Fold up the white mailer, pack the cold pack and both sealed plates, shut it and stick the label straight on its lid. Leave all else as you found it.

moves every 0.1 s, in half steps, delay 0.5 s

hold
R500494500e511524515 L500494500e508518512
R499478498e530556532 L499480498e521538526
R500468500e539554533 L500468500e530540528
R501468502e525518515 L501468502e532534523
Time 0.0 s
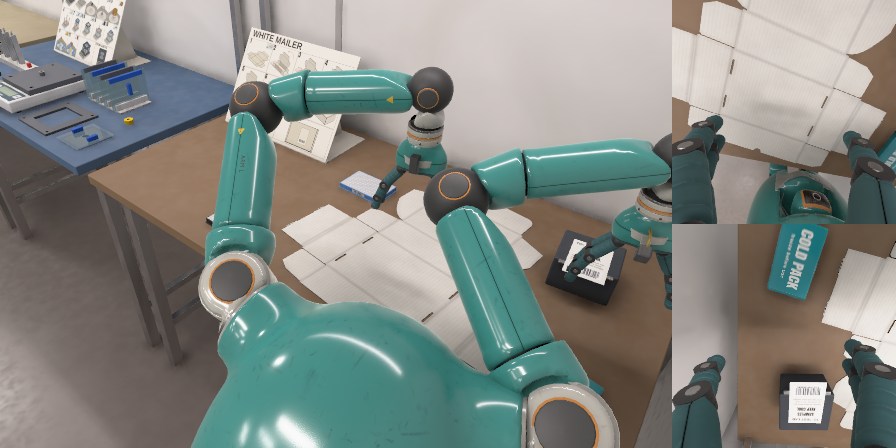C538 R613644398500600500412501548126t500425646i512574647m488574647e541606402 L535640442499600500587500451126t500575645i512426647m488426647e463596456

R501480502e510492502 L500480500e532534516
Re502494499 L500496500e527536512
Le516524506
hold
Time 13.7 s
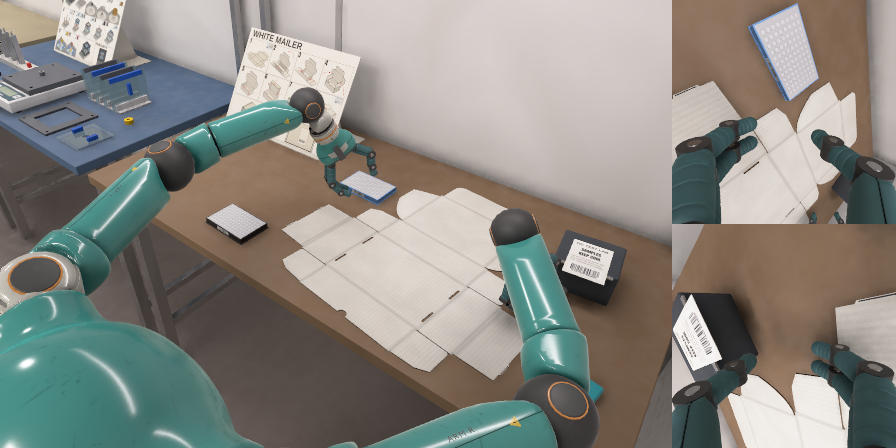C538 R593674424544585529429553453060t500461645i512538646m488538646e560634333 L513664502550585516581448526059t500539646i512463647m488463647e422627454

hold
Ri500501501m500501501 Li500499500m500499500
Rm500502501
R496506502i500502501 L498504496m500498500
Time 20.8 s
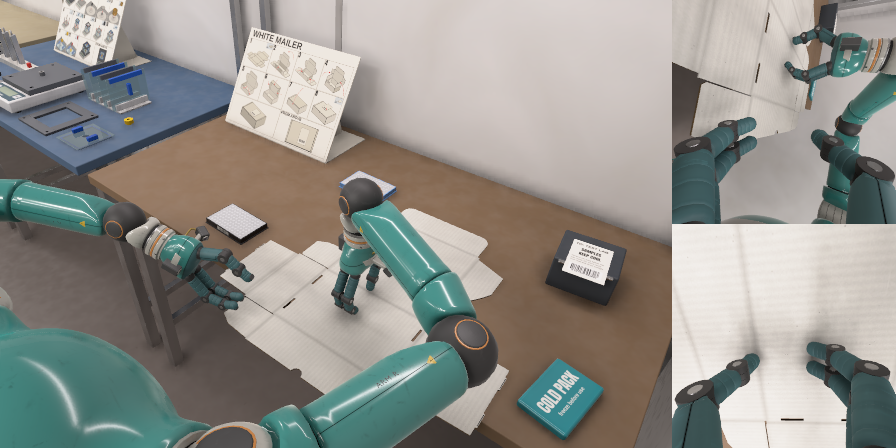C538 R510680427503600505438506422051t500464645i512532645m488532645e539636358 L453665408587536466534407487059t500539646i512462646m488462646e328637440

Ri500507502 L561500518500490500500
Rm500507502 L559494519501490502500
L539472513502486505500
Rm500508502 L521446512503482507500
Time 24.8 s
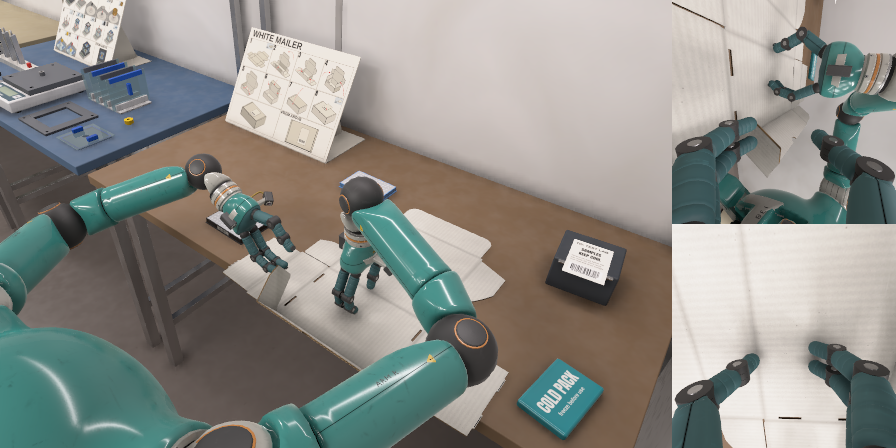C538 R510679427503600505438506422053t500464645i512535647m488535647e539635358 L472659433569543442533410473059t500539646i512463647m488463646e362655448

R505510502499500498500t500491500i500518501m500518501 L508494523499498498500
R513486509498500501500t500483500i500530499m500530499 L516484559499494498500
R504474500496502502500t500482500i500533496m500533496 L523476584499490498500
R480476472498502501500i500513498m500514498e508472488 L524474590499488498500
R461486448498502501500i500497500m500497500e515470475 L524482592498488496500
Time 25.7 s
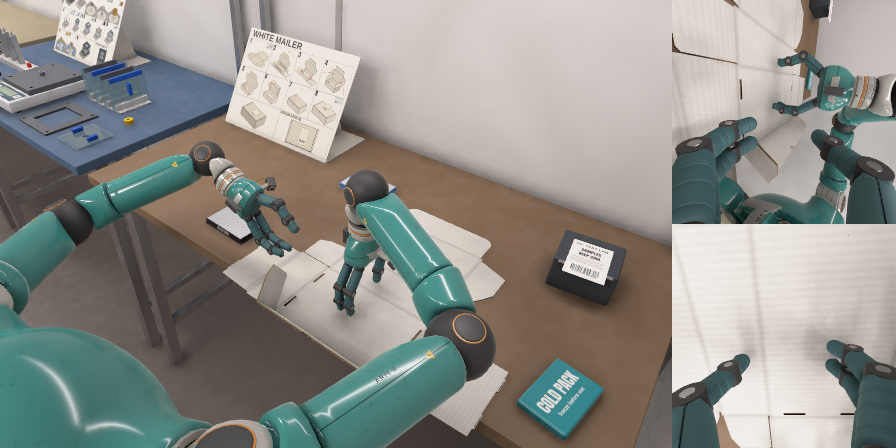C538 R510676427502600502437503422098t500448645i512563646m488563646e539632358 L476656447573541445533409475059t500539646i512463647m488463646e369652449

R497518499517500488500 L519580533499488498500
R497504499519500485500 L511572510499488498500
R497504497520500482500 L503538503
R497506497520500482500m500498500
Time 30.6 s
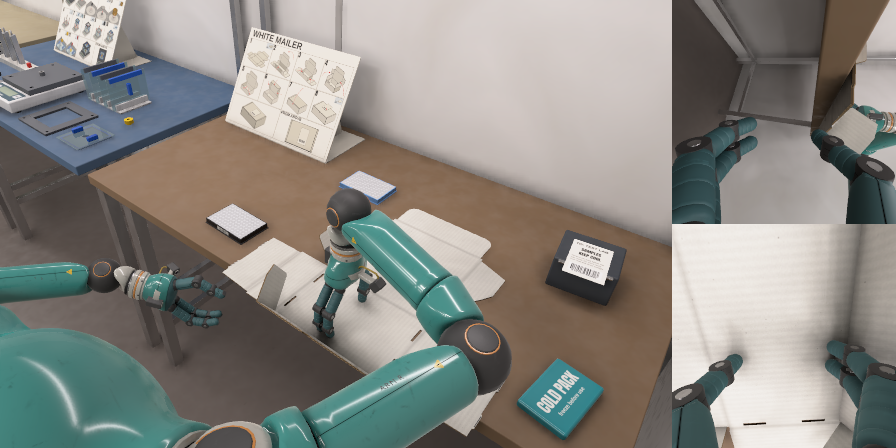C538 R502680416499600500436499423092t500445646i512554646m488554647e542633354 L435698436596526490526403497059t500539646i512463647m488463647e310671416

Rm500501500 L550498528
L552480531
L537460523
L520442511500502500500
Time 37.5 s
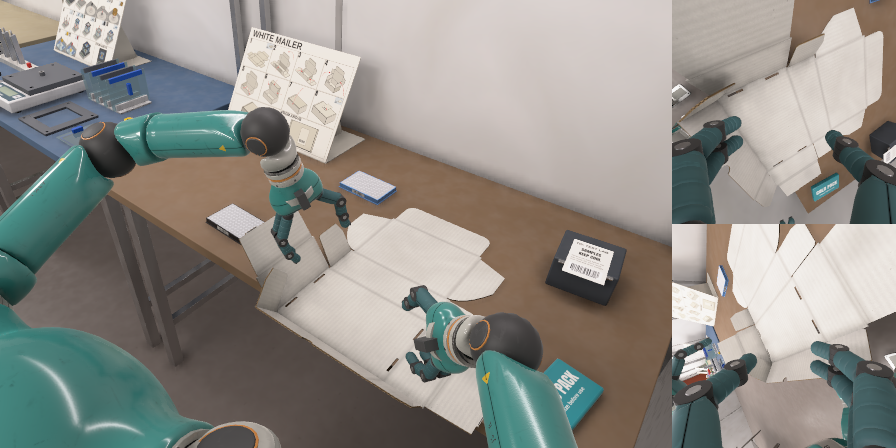C538 R528648374470565570523576439059t500461646i512537646m488537646e526607259 L492645424528595512584470546092t500555645i512446647m488446646e408607436

L535588471475478507500
L530594473480482505500
L519588483488488503500
L508578494
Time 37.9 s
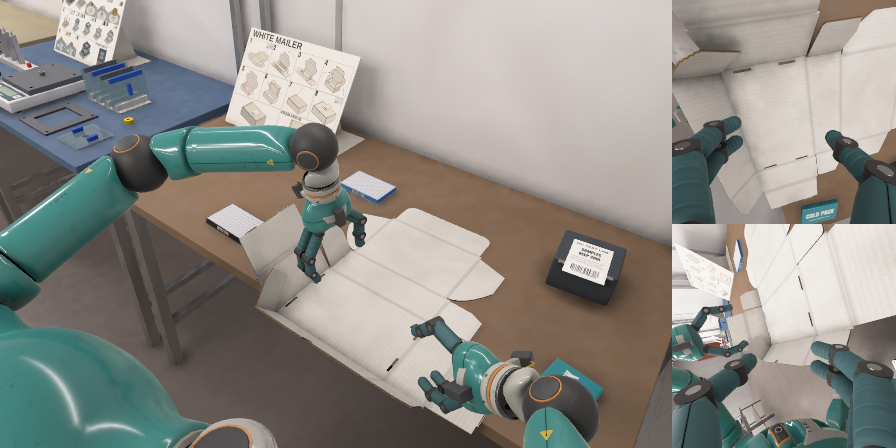C538 R530650367459556572528583452059t500461646i512537646m488537646e525611256 L501654419512599506575487565092t500555645i512446647m488446646e422612427

L502556499497500499500
L500528500
Li500501500
hold
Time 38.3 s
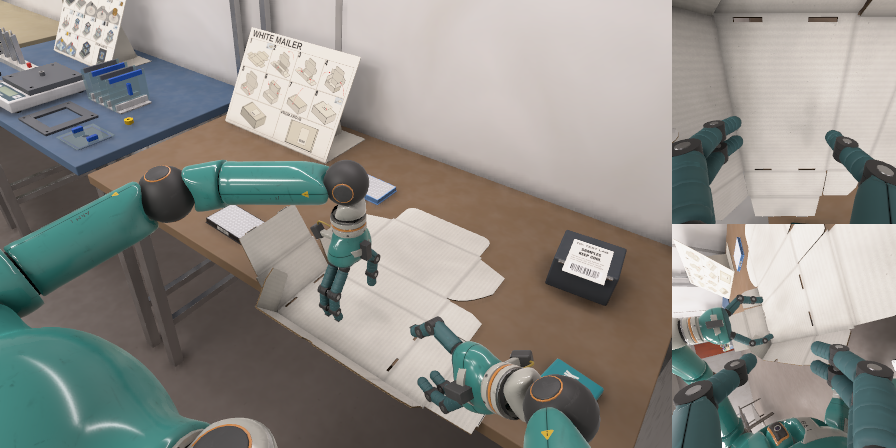C538 R530650367458555572528583452059t500461646i512537646m488537646e525611256 L507674412507599491565502576092t500555645i512446647m488446646e429624423

Li500501501
Lt500499501
hold
R505502502
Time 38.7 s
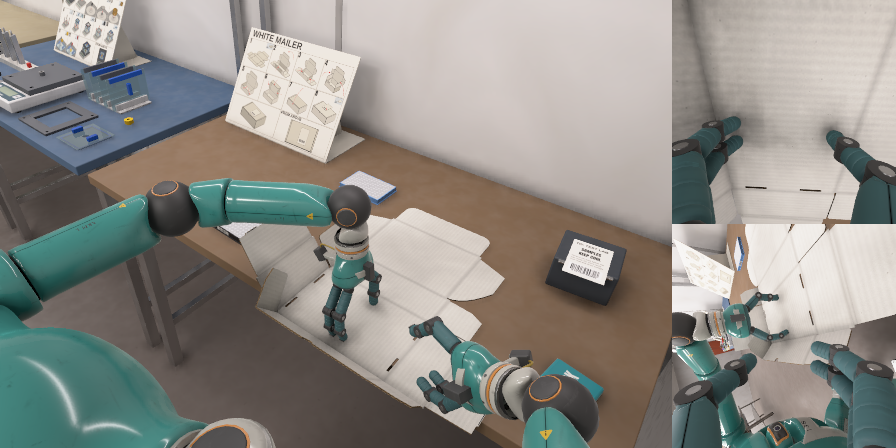C538 R530650366458555572528583452059t500461646i512537646m488537646e525611256 L508680412508599490564503577093t500556645i512445646m488446646e429627424

hold
R505502502 Lt500499502i500502502
hold
Lt500498501
R503504501 Lt500498501
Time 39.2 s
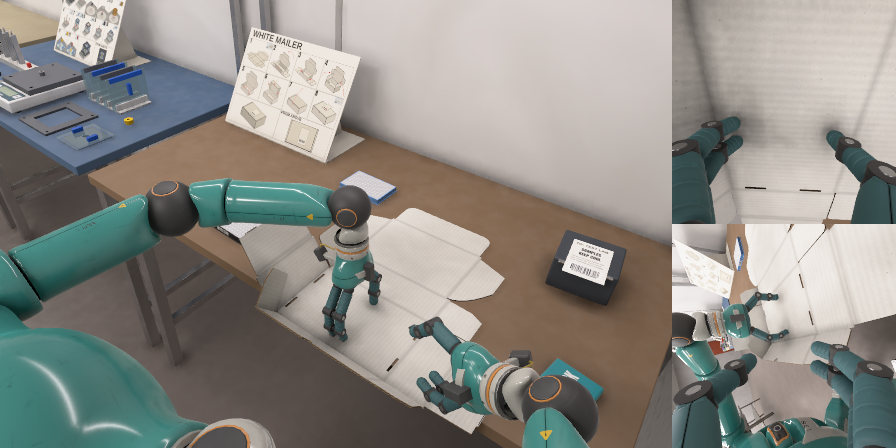C538 R530650367458556572528583452059t500461646i512537646m488537646e525611256 L508680412508599491564502577093t500556645i512445646m488446646e429627424

R500528489503498503500
R498556477507496506500
R499570470512494508500
R498572470512494508500e493528484
R485564482510496507500e499528492
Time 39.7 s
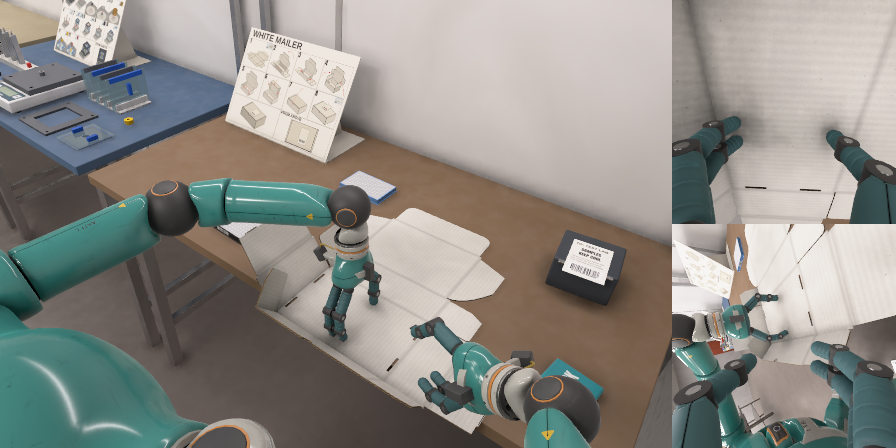C538 R530650367458555572528583452059t500461646i512537646m488537646e525611257 L508680412508599491564502577093t500556646i512445646m488446646e429626424

R473552499507496506500 Lt500498500
R461530525 Li500502501
R454508545
R478482549500498500500 Li500503501
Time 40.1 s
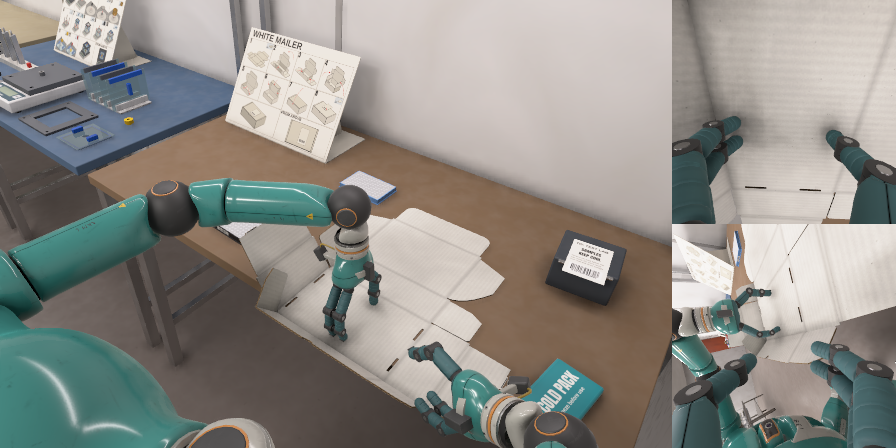C538 R530662361454549574526587459059t500461646i512537646m488537646e524616254 L508680412508599491564502577093t500556646i512445647m488446646e429626424

R511464548503498501500
R522458549503494501500
R515460552501490502500
R498466558501484502500 Lt500497501
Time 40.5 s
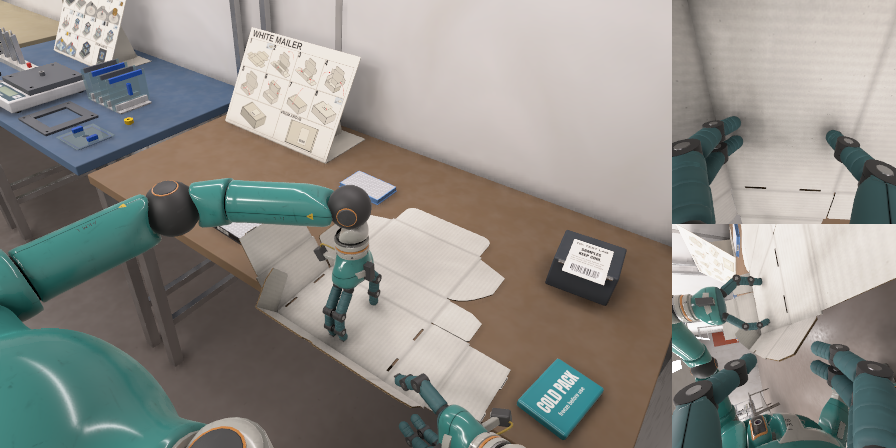C538 R522670363450544575524590463059t500461646i512537646m488537646e526618255 L508680412508599491564502577093t500556645i512445647m488446646e429627424

R481474559503478501500i500497500
R467486552502472499500
R456498544500468500500i500496500
R446510531500472500500i500499500
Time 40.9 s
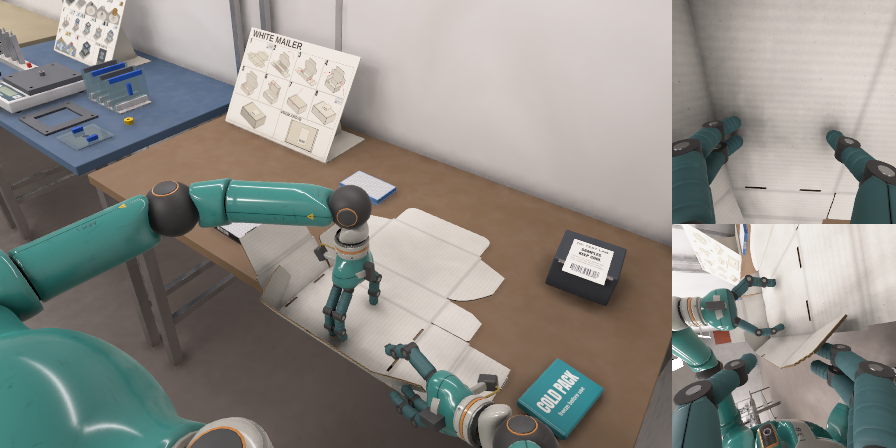C538 R523663373448543574525590465060t500461646i512540646m488537646e533616264 L508680412508599490564503577093t500556645i512445647m488446646e429627424

R447520520501480502500m500498501
R493508503501492502500 Lt500497501i500504501
R550488490500504500500
R584484491500508500500
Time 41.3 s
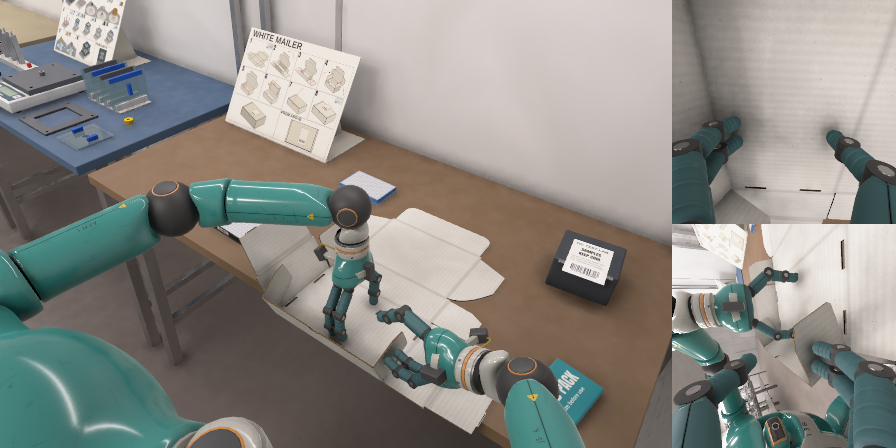C538 R517658384435543563531590471060t500461646i512538646m488539646e542615279 L508680412508599491564502577093t500556645i512445646m488446646e429627424

R590492499501510502500
R590498505502510504500 Lt500496501
R590500510501510502500
R589494521501508502500 Li500504502
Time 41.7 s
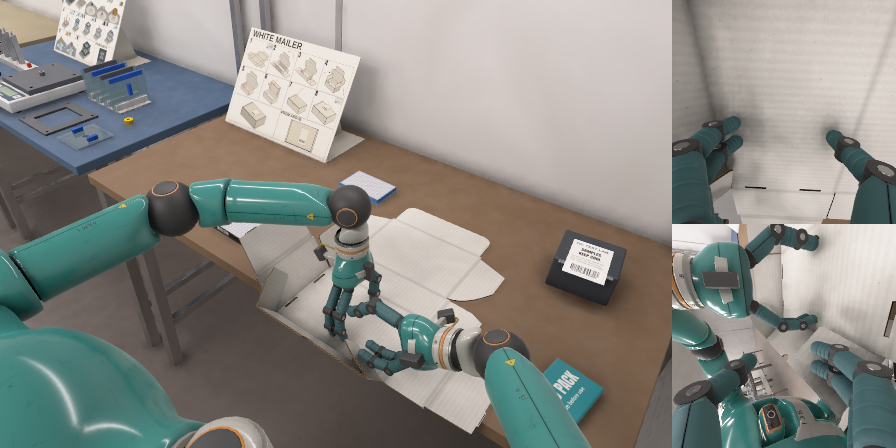C538 R512660387428542555534591475059t500461646i512537646m488537647e544614283 L508680412508599490564502577093t500556645i512445646m488446646e429627424

R585486536501508502500 L500524500499500503500
R583482543501508502500 L498522496510500498500
R583486543503508501500e516496563 L496518491524498491500
R581498542503508501500e515496572 L497516488531496486500
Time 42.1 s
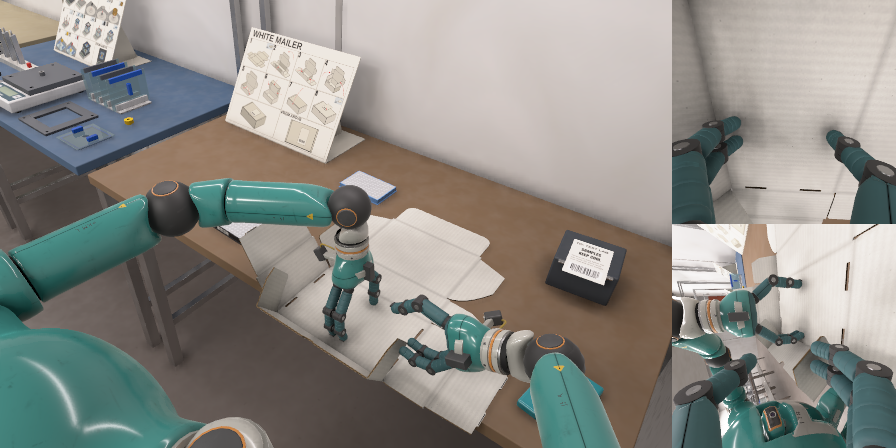C538 R531657386432541561531591473059t500461646i512537646m488537647e545614285 L508680412508599491564502577093t500556645i512445646m488446646e429627424

R579510543502508499500 L497516488534496482500
R578532541501508502500 L498516486534496482500
R570546538501508502500 L500516487534496482500t500498500e496478500
R545568530501508502500 L503518492523496487500i500500502
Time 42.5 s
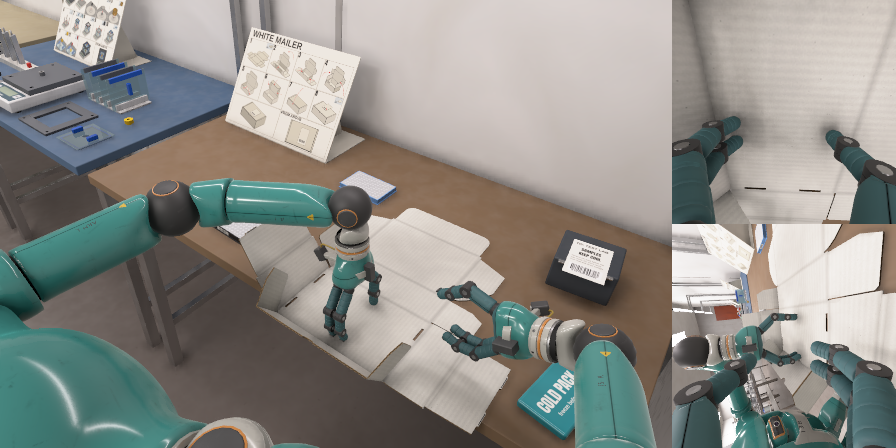C538 R549654394435540565528592472059t500461646i512537646m488537647e549614297 L508680412509600496564498577092t500555646i512445646m488446646e428625424

R516580521503508501500
R481556531 L506522499i500498501
R453518546500498500500 Li500497501
R448474541500494500500e495474504 Lt500499499i500496501
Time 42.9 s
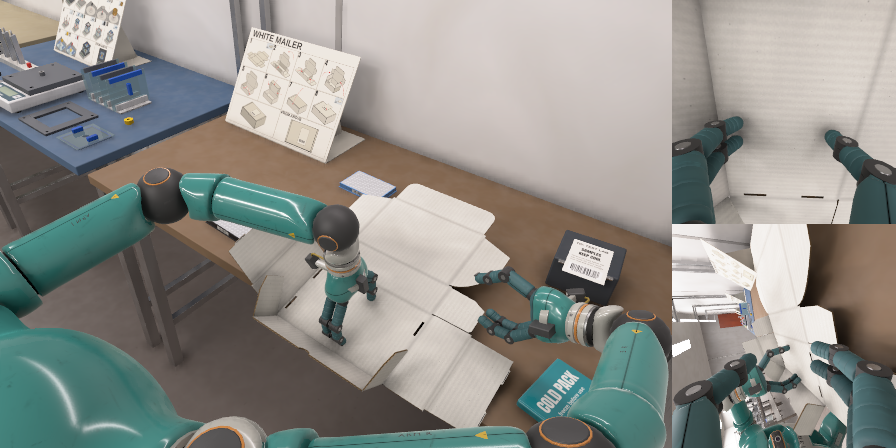C538 R565658403438538568526592472059t500461646i512537646m488537647e551618314 L507678410517597519561474575089t500554646i512449646m488446646e426619425

R460446523498494501500 Li500495501
R467430510500494500500
R462430508499492498500 Li500494501
R453440522500492500500m500499499 Lt500500501i500493501
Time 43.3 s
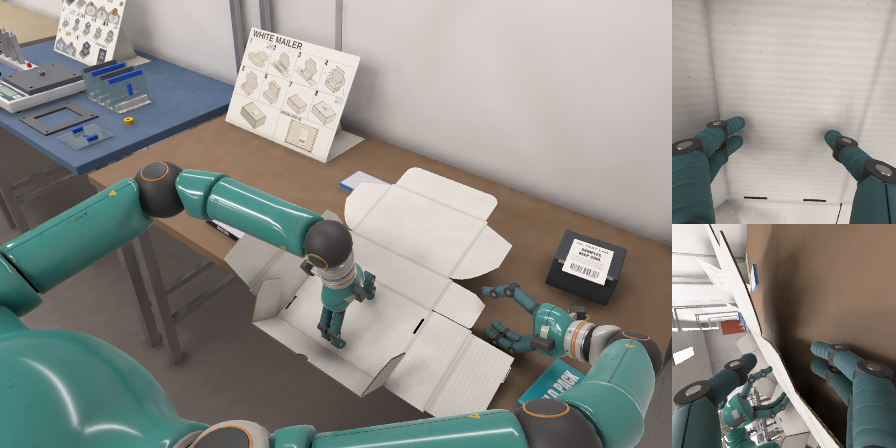C538 R565670409440537571524593472059t500461646i512537646m488537647e552623318 L506678409519595525559468574089t500554646i512450647m488446646e426618425

R440460538498494501500
R438492552498494501500m500497499 Lt500501501i500492501m500500501
R445514553501494502500m500496499e497498537 Li500491501
R494510511502498504500m500497500e499500512
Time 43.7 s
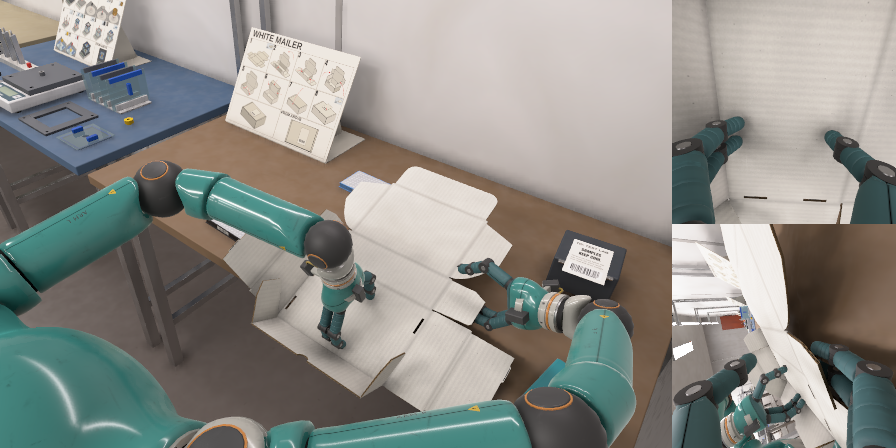C538 R556658414437537568526593473060t500461646i512537646m488539647e551616316 L506678409520595525559468574089t500554645i512449646m488446646e426617425

R551488462503504503500m500499500e501500473 Lt500502500i500490501
R587488436503508503500m500501501e503506463 Li500489500
R590504442505506502500t500497500i500504501m500504501e504514480
R560512464514500496500t500489499i500512500m500512500e504514494 L507526506494498505500i500488500
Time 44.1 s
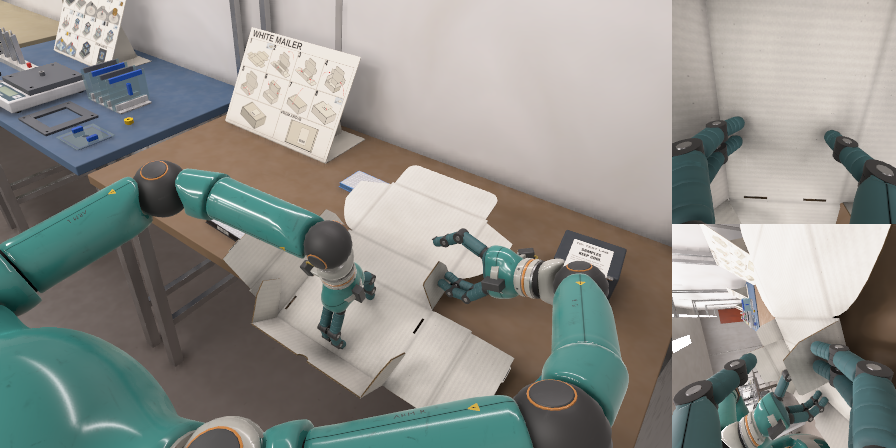C538 R543652422434538564527592474060t500461646i512537646m488538646e550613320 L506678409520595526559468574089t500554646i512449647m488446647e426617425

R524510485524492489500t500484500i500517500m500516500 L510530507482498515500
R505506496530488484500 L508534507477498517500t500502499i500488499
R501506497529488482500 L508534507477500517500i500488499
R501506497529488482500 L507536506477500517500i500487499m500501500
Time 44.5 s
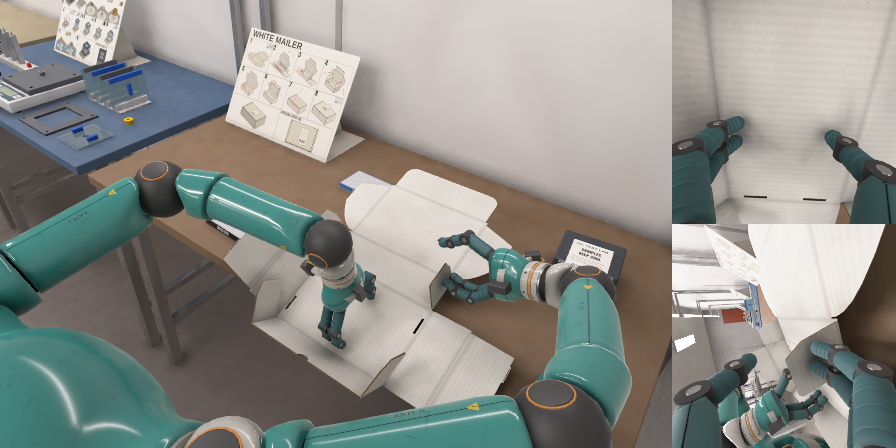C538 R553650414435535567525594475059t500461646i512537646m488538646e550615315 L507678409520595525559468574090t500555646i512449647m488446647e426617425

R501504497531488481500i500501500 L503536503477498517500i500487499
R501506497531488481500 L502532499487498510500m500501499
R500506496529488482500
R501508497529488482500 L500526500498502501500t500499502i500504500
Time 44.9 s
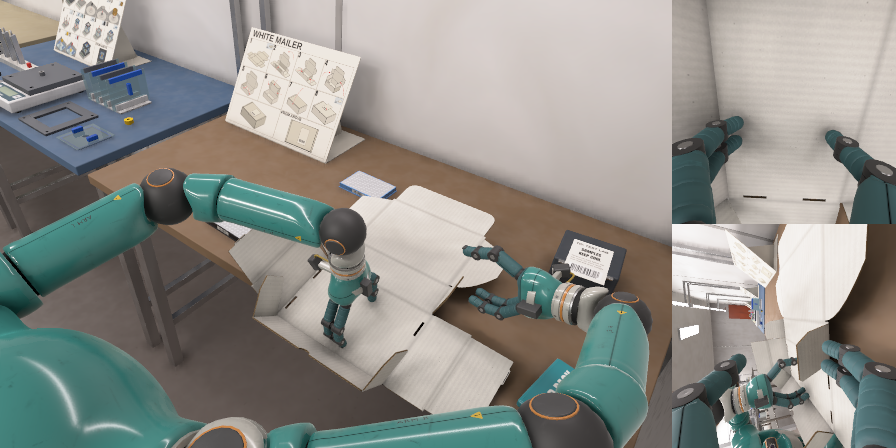C538 R558652411434529569534594494089t500446646i512553647m488552647e551617315 L507679410508599511562486578092t500555645i512448647m488445647e431622421

R502508499529488482500 Lt500494502i500503501m500503501
R502508499530488484500 Lt500490502i500507501m500507501
R504506498530488484500 Lt500484502i500510502m500511502
R504506498529488482500 Lt500478500i500516502m500516501
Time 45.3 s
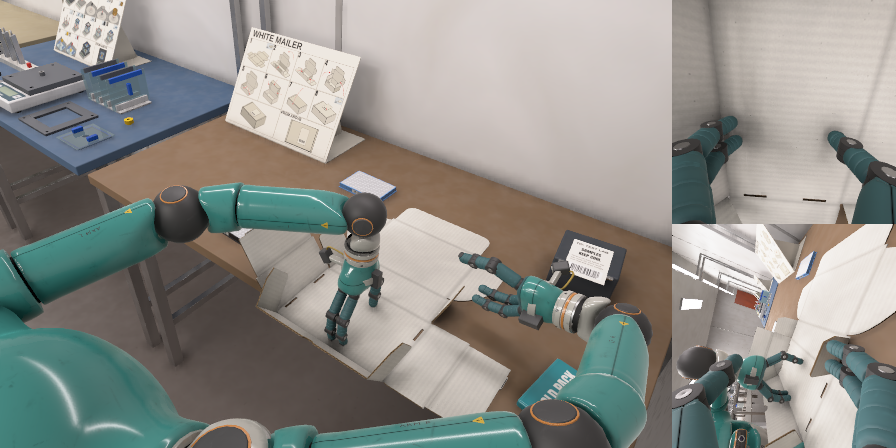C538 R558652410431522569546587519092t500445646i512554647m488554647e551621315 L508681410498600498562502579099t500558644i512437647m488446646e434624417

R502506499529488482500 Lt500477500i500517502m500517501
R501508497529488482500e502510519
R501506497529488482500 Lt500486501i500511502m500508501
R502504499526490484500 Lt500494501i500507501m500501501
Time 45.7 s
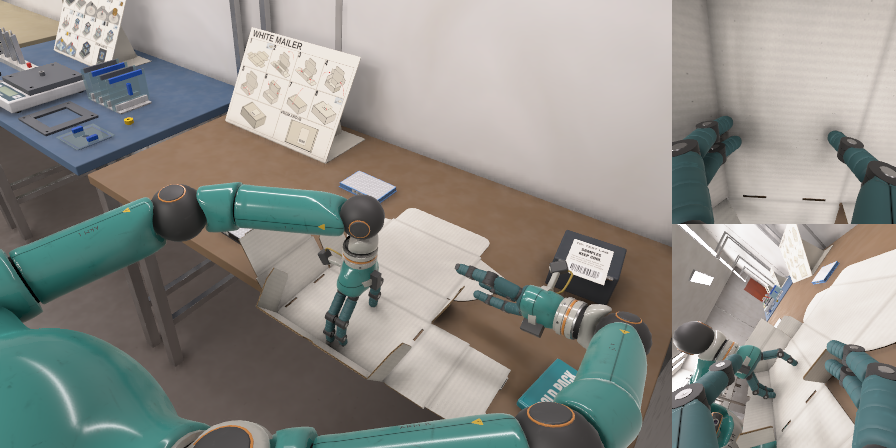C538 R558653409427516567554573541092t500445646i512554647m488554647e552624317 L508681410499600499562501579099t500557645i512437646m488445646e434624418

R500506500521490488500e500524511 Lt500498501i500505501m500498501e502514499
R500504500517492490500e503536503 Lt500501501i500503500m500495501
R502506499510496493500 Lt500503501i500502500m500493501
R504504500505498498500 Lt500504500m500492500
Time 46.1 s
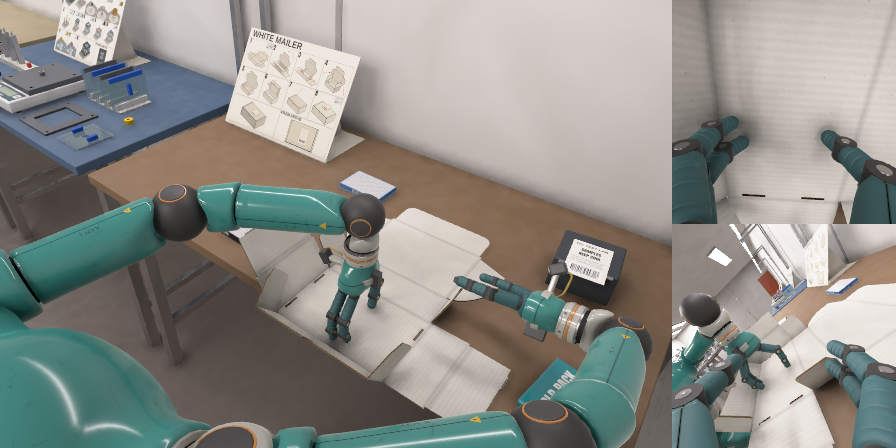C538 R558654408423511563558554561092t500445646i512554647m488554647e552627321 L508680410499600499562502579081t500548645i512444647m488455646e434624417

Lt500505500i500501499
Lm500491500
Lt500505501
Rt500494499i500505499m500506499
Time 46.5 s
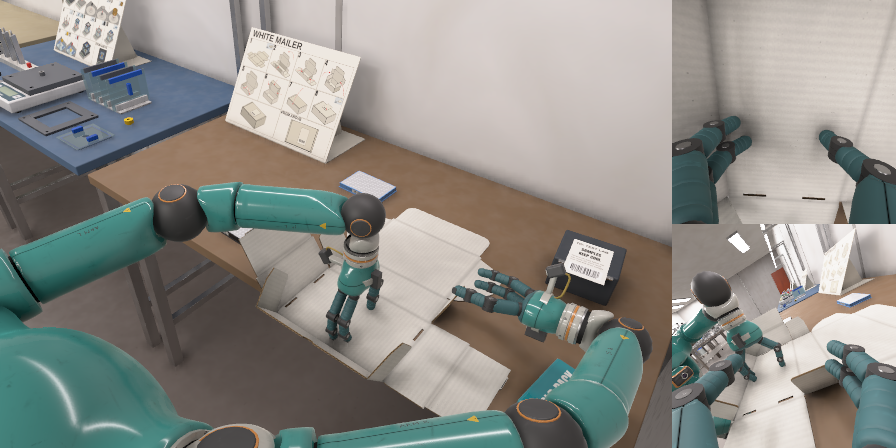C538 R557654407420509559558538572092t500445646i512554647m488554647e552632322 L508680410499600498562502579080t500548645i512445647m488456647e434624417

Rt500479496i500520497m500521497
Rt500464488i500532491m500537489
Rt500461483i500540484m500539485
Rt500473485i500528486m500528485
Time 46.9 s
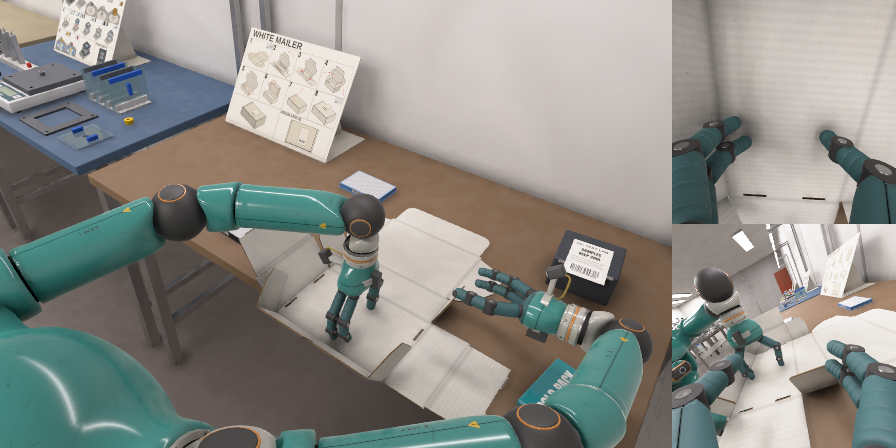C538 R557654407420509559558537573092t500445646i512554647m488554647e552633322 L508680410499600498562502579080t500548645i512446646m488456646e434624417

Rt500486490i500518489m500515490
Rt500497496
Rt500496495
R502504504t500501499i500498501m500498501e500510496 Lt500506500
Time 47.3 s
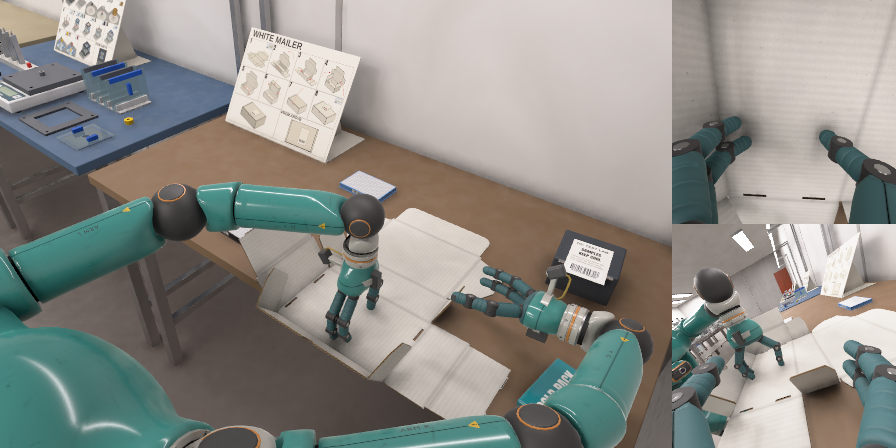C538 R557654407420509559558537573126t500412637i512584640m488587639e552633322 L508680410500600499562501579080t500548645i512446646m488456646e434624417

R487526519502500499500t500509508i500488508m500488508e500530496
R466554537505500496500t500511510i500487508m500487508e500554500 Li500499500m500491500
R454570549506498495500t500508507i500495503m500495503e494572507
R454572549508500494500t500502501i500499500m500499500e492580512
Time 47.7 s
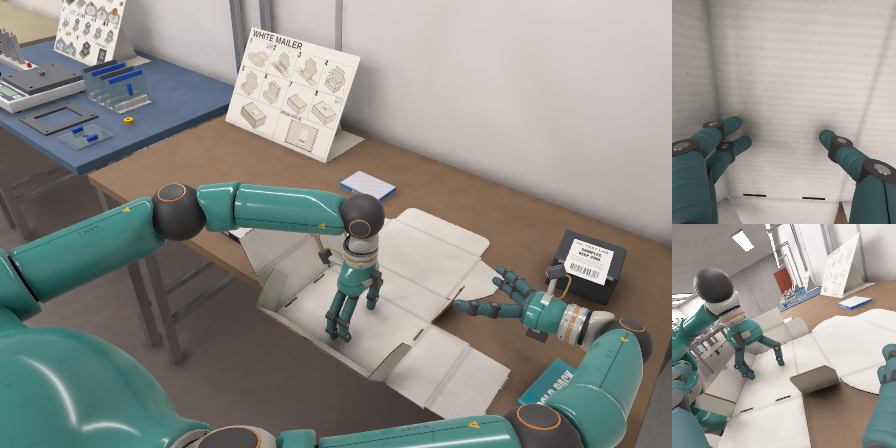C538 R557654407420509559558537573126t500400627i512602629m488601629e552633322 L508680410500600499562501579080t500548645i512446646m488456646e434624417

R462552528t500503502i500496502m500497502e494556496 Lm500492501
R473516499t500504503i500494504m500494504e500518471 Lt500506501
R482492484502500499500t500509505i500491505m500491505e503500463
R488478483503500497500t500499500i500500501m500498501e504494465
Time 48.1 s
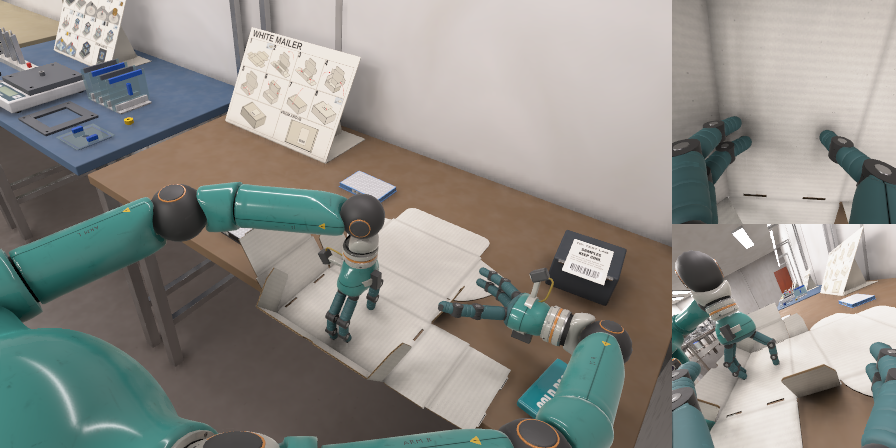C538 R551663413419509559558533575126t500409635i512591636m488590636e552643323 L508680410500600499562501579081t500548645i512446646m488455646e434624417

R489472485505500496500t500499500i500501500e505492467
R488472483505500496500m500502499e503496468
R485476481505498498500e500500467
R482478480505498498500e499498465
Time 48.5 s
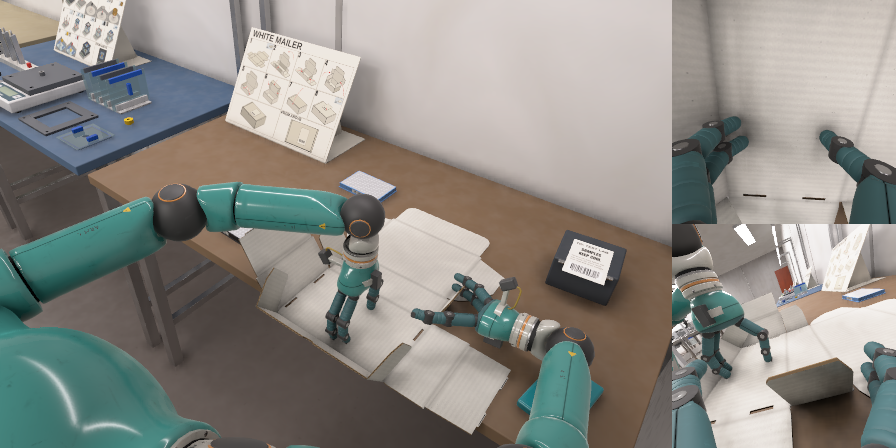C538 R544668415420509559559530575126t500413638i512586639m488586639e551650319 L508680410499600499562501579082t500548645i512445646m488453646e434624417

R478484477503500497500e500498461
R478486475503500497500m500494504e497500460
R474490472505500498500m500492506e497502460
R473494470504498498500m500489507e494506459
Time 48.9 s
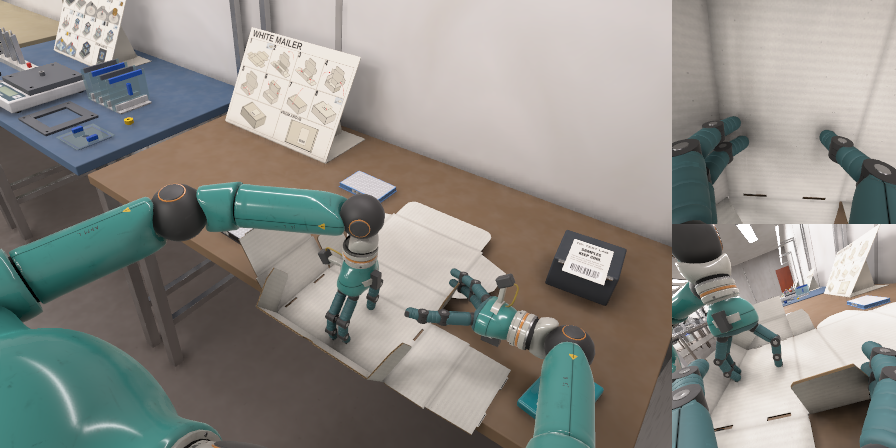C538 R541662411420509559560525576126t500412637i512587639m488590636e552649311 L508680410500600499562501579082t500548645i512445646m488453646e434624418

R473500470503498497500m500487508e493508459
R473506470502500499500m500485509e492508458
R471510469500500500500m500485508e491514460
R471514469m500485508e490518463
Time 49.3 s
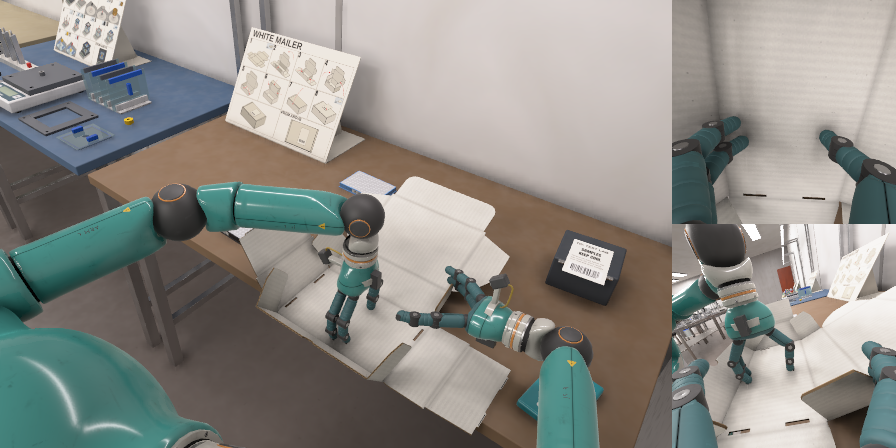C538 R536658406421510560561519577126t500412637i512587639m488595634e552649303 L508680410500600499562501579082t500548645i512445646m488453646e434624418

R474520472e488520464
R477524473t500499499i500500499e487524466
R484528479500498500500t500498499i500502499m500495502e486538478
R492532488508498494500m500498500e485550491
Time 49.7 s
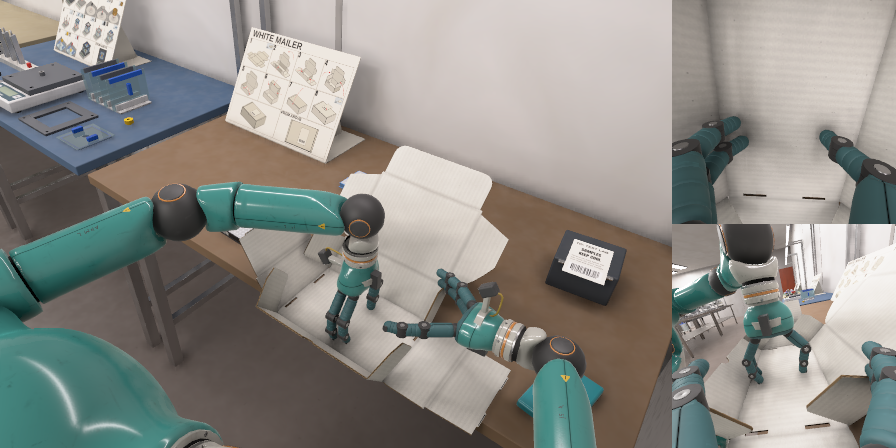C538 R530657400421510560561513578126t500412638i512587639m488590637e550651295 L508680410500600499562501579082t500548645i512445646m488453646e434624418

R498532495512496492500t500499499m500502498e485554500
R498532496513496490500t500504502i500496502m500501500e484554503
R502528499506498495500m500502500e487542506
R508520503t500502502i500496503m500503500e493526508
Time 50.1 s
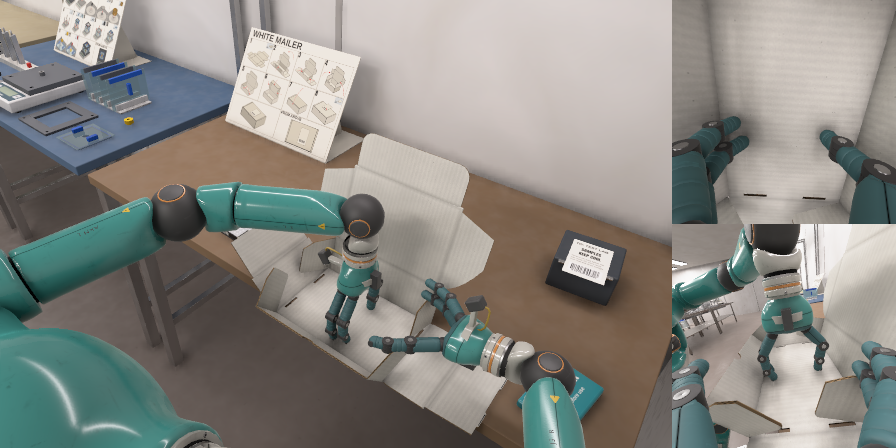C538 R525658394421511560561510578126t500411637i512587638m488580642e548656288 L508680410500600499562501579082t500549645i512445646m488453646e434624417

R511514506492500506500t500504503i500495503m500498502e496516511
R511512506t500505503i500495503m500496503e498514510
R511514506t500507504i500494504m500494504e498514510
R513514505491500509500t500507504i500494504m500494503e497516512
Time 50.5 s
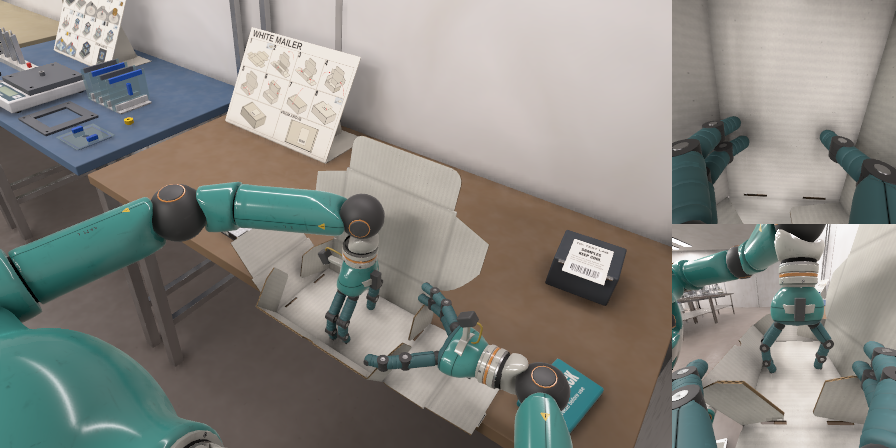C538 R524662392421510560560494580126t500413638i512586639m488583641e544666288 L508680410500600499562501579082t500549645i512445646m488454646e434624417

R512514508t500510504i500490504m500493503e498514514
R510516508t500510503i500492503m500491503e498514514
R509518509t500508502i500494502m500490502e496516515
R509518509t500493498m500502500e496516515
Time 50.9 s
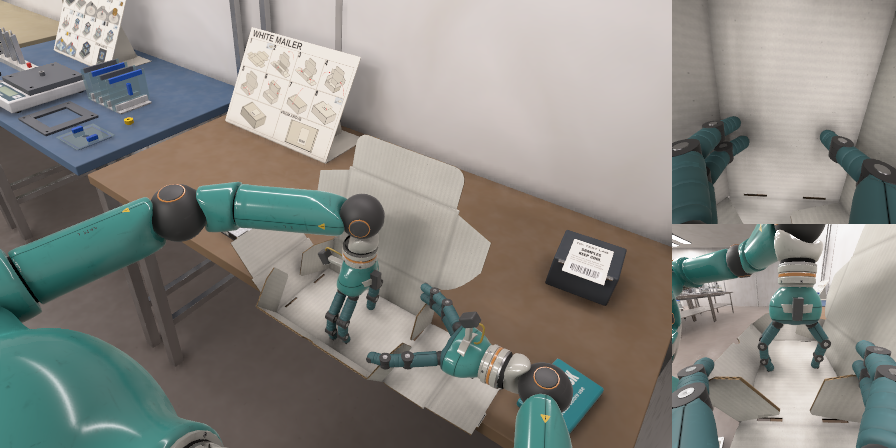C538 R526661393421510561560494580126t500418641i512581642m488581643e544669290 L508680410500600499562501579082t500549645i512445646m488454646e434624417

R507518510493498503500t500499501i500492502m500498502e496516515
R507518510t500507503i500487502m500493503e496516515
R509520509495500504500t500516505i500484502m500487504e494518516
R509520509495500504500t500513504m500488503e493518514
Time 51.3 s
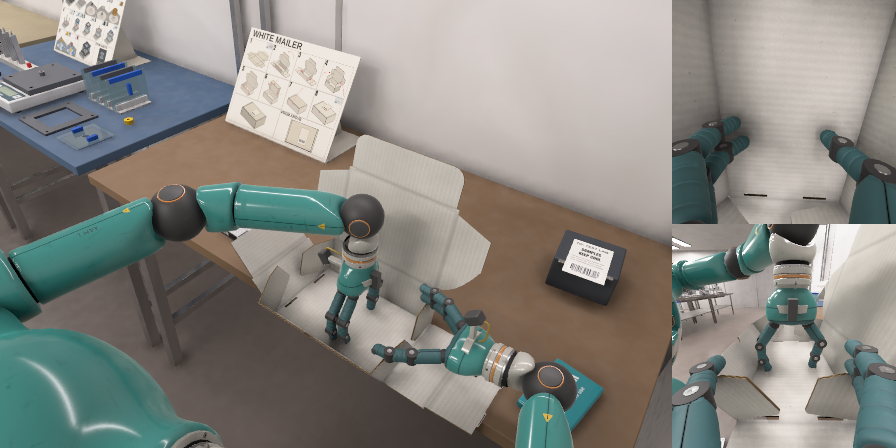C538 R527661394421510561560495580126t500428645i512572646m488573646e543671292 L508680410500600499562501579082t500549645i512445646m488454646e434624417

R507520510495498502500t500510503i500492501m500490502e494516516
R507520510496498502500t500507501i500495500m500492501e494518516
R507520510496500502500i500496499m500494500e494514511
R506520508498500501500t500505499i500496499m500494499
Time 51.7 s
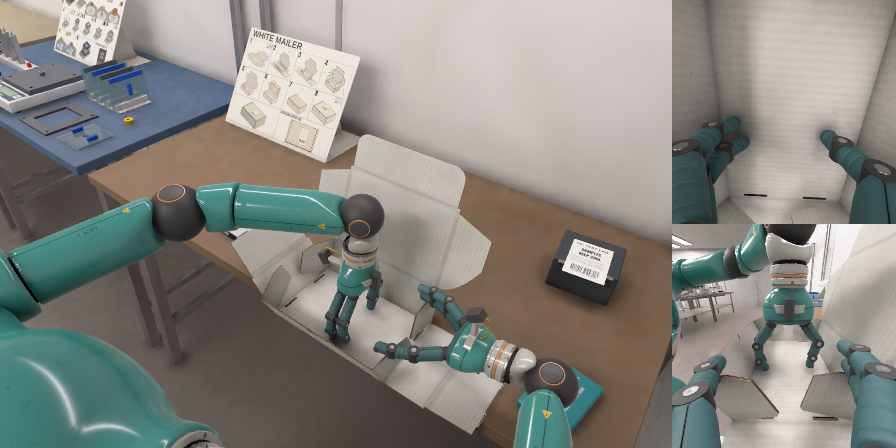C538 R528661395421510560560494580115t500432647i512560648m488568648e542675295 L508680410500600499562501579082t500549645i512445646m488454646e434624417

R508522507498500501500t500505499i500495499m500494499
R509522509500498500500t500507498i500494499m500492499e495514513
Rt500507498i500493499m500492499e493516514
R503520507496500502500t500508498i500492499m500491499
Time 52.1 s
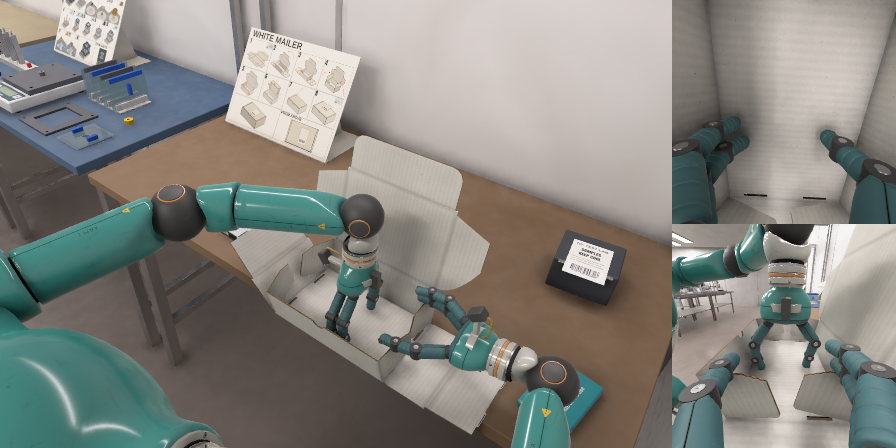C538 R529661396421510560560492580096t500442650i512552649m488559650e541677298 L508680410500600499562501579082t500549645i512445646m488454646e434624417

R502520505t500509498i500491499m500490499
R502520505495502502500t500509498i500491499m500489499
R502520505t500509498i500491499m500489499
Rt500509498m500489499
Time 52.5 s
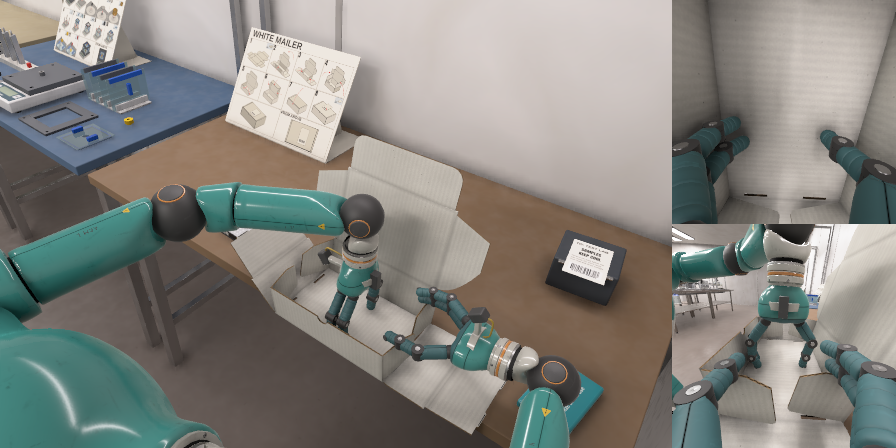C538 R530662397421509560559488580082t500450648i512545647m488552648e541679301 L508680410500600499562501579082t500549645i512445646m488454646e434624417

Rt500509499i500499500m500491499
Rt500503500i500503500m500496500
Rt500498500i500506500m500501500
Rt500495501m500503501
